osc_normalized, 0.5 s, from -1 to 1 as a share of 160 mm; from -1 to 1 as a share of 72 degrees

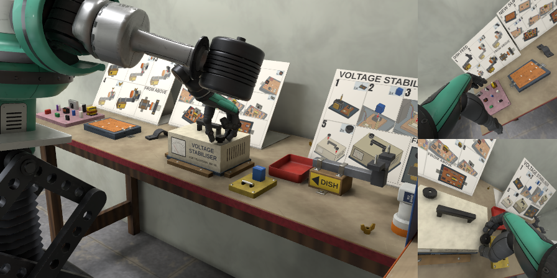R 462 -235 829, 1 2 -100, 92 -40 0, 32, tips 15 23 124, 24 70 125, 6 70 126, -10 40 66, -22 39 59. L 389 452 982, 0 0 -100, -100 0 0, 96, tips 15 12 123, 21 -106 124, 4 -106 125, -13 -107 122, -28 -104 102. Base. Camera -419 -915 1192, 73 60 -32, 64 -77 1

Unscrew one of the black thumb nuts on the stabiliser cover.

[-0.002, -0.003, 0.005, -0.005, -0.001, -0.189, 0.34, 0.000, 0.000, 0.000, 0.000, 0.000, 0.000, 0.000, 0.000, 0.000, 0.000, 0.000, 0.000, 0.000, 0.000, 0.000, 0.000, 0.000, 0.000, 0.000, 0.000, 0.000, -1.00, 0.000, 0.000, 0.000, 0.000, 0.000, 0.000, 0.000, 0.000, 0.000, 0.000, 0.000, 0.000, 0.000, 0.000, 0.000, 0.000, 0.000, 0.000]
